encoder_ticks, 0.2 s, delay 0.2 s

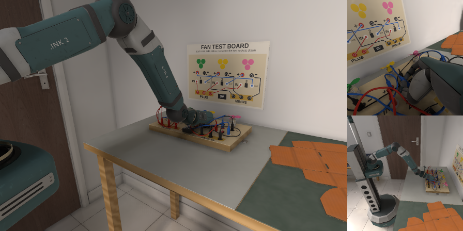R joints 23 60 90 -32 67, 748 -251 45, 77 28 -58, 34 -94 0, 0, tips 18 37 106, 19 56 108, 6 45 63. Torso joints 596. Base. Camera -124 -415 364, 90 30 -31, 31 -95 -3
2309,2726,3071,1684,2812,0,18,37,106,19,56,108,6,45,63,596,0,0,2048

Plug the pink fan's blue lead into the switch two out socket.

2304,2712,3098,1671,2811,0,20,49,99,22,43,100,6,45,63,597,0,0,2048
